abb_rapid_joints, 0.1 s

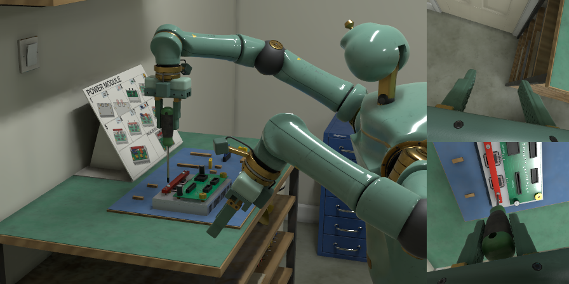R joints 137 18 -114 51 -99 119 94, 661 -189 225, 1 4 -100, -97 26 0, 33. L joints 130 83 -89 126 -121 94 5, 516 348 182, 54 -11 -83, -21 -98 -1, 60. Torso joints 162. Camera 491 1568 702, 3 -96 -29, -100 -3 1
T_ROB_R: MoveAbsJ [137.5,18.0,-113.6,50.8,-98.6,119.0,94.0], vmax, fine, tool0;
T_ROB_R: g_MoveTo 33.1;
T_ROB_L: MoveAbsJ [129.8,82.6,-88.7,126.0,-120.5,94.1,4.6], vmax, fine, tool0;
T_ROB_L: g_MoveTo 60.3;
Set_torso [161.9];

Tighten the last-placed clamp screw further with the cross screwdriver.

T_ROB_R: MoveAbsJ [137.4,16.2,-115.5,48.0,-97.7,120.2,61.8], vmax, fine, tool0;
T_ROB_R: g_MoveTo 26.9;
T_ROB_L: MoveAbsJ [129.8,82.6,-88.7,126.0,-120.5,94.1,4.5], vmax, fine, tool0;
